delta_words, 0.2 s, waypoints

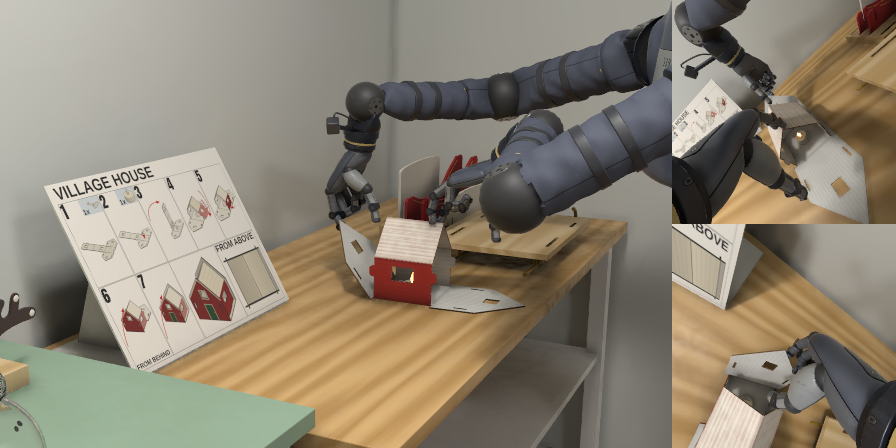R 45 399 1729, 39 88 -26, -73 47 49, 36, tips 15 12 124, 16 82 125, 6 44 74, -10 40 66, -21 39 59. L 226 381 1628, -14 99 7, 82 16 -56, 96, tips 15 13 123, 23 -98 126, 6 -106 125, -9 -41 66, -21 -39 59. Base. Camera 520, 0 23 97, 100 0 0

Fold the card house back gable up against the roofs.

R left 1 close 1t500500500i500499501m500500501r500500500l500500500 L down 6 near 1 tipnear 1 tipright 1t500500500i498506501m502500501r500501499l500500500 B500500500
